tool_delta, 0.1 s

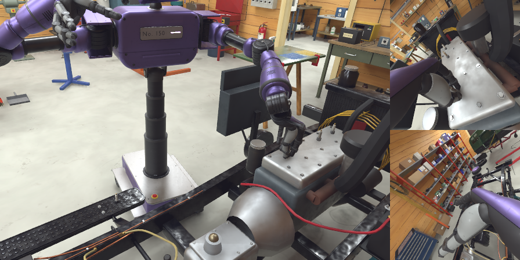R -357 184 1141, 80 27 -54, -59 14 -80, 168, tips 26 -19 216, 37 182 218, 7 183 219, -22 184 213, -49 181 180. L 506 785 1260, 1 100 1, -73 1 -68, 12, tips 26 -62 217, 37 -100 219, 6 -100 220, -22 -96 213, -48 -100 191. Camera 1677, 2 47 88, 100 -5 0

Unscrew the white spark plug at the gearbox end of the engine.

R500500500500500500500t500500500m500500500r500500500 L501501501499499527508t500504500i500494500m500493500r500493500l500492500
